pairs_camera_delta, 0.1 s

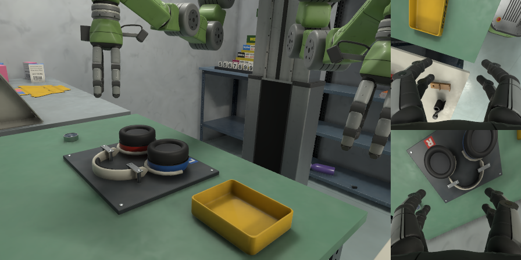R -201 -94 652, -4 98 19, 27 19 -94, 114, tips 18 -66 148, 18 64 148, -18 64 148, -18 -64 148. L 269 15 452, -18 95 24, 56 -10 82, 95, tips 18 57 147, 18 -53 147, -18 -53 147, -18 53 147. Base. Camera 1152, 3 -95 -32

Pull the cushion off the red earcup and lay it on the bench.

R: position x=+7 y=+2 z=+7 rotation rx=+0.5 ry=-24.0 rz=-3.8 grip=-10 thumb thumb_x=+0 thumb_y=+7 thumb_z=+1 index index_x=+0 index_y=-11 index_z=+2 middle middle_x=+0 middle_y=-11 middle_z=+2 ring ring_x=+0 ring_y=+11 ring_z=+2 | L: position x=-22 y=-6 z=+5 rotation rx=-4.2 ry=+20.0 rz=+4.5 grip=-14 thumb thumb_x=+0 thumb_y=-7 thumb_z=+0 index index_x=+0 index_y=+10 index_z=+0 middle middle_x=+0 middle_y=+10 middle_z=+0 ring ring_x=+0 ring_y=-10 ring_z=+0 | base forward=+0 left=+0 turn_left=+0.0
